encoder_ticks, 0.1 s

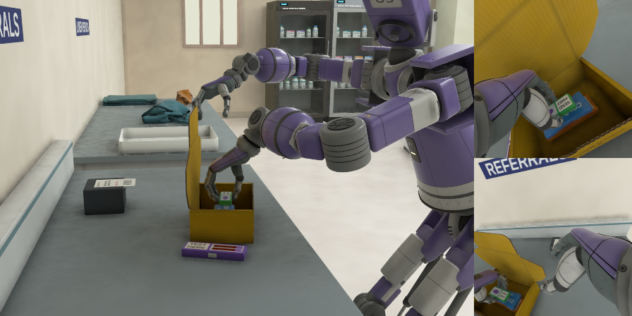R joints 121 75 -90 105 99 -39 46, 563 -241 1069, 9 66 -74, 99 -10 4, 59, tips 15 10 125, 21 84 126, 4 84 125, -13 84 121. L joints 98 26 -83 100 40 -74 65, 557 0 885, 0 0 -100, -98 21 0, 28, tips 16 -24 124, 21 -67 125, 4 -67 124, -12 -66 122. Torso joints 413. Base. Camera 729 1326 1311, -15 -96 -24, -99 15 0
3425,2906,1029,3241,3175,1609,2570,59,15,10,125,21,84,126,4,84,125,-13,84,121,3166,2343,1106,3186,2500,1203,2787,28,16,-24,124,21,-67,125,4,-67,124,-12,-66,122,413,0,0,2048

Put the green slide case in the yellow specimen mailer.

3425,2906,1029,3241,3175,1609,2570,59,15,10,124,21,83,126,4,83,125,-13,85,121,3150,2340,1083,3170,2476,1232,2800,13,17,-38,121,21,-59,123,5,-63,124,-12,-65,121,413,0,0,2048
